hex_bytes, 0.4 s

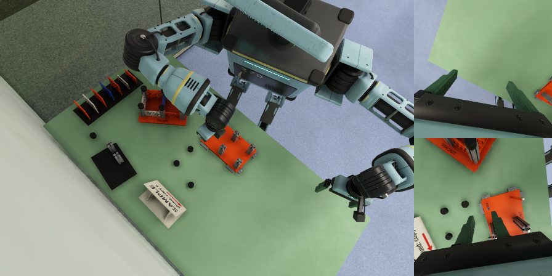R 78 914 415, -10 99 12, 72 -1 70, 38. L 506 876 180, 0 100 0, -91 0 42, 110. Base. Camera 1028, 7 91 40, 100 -8 0

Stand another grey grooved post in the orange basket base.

A653E585E80177C866A89800800800800800800000800800800
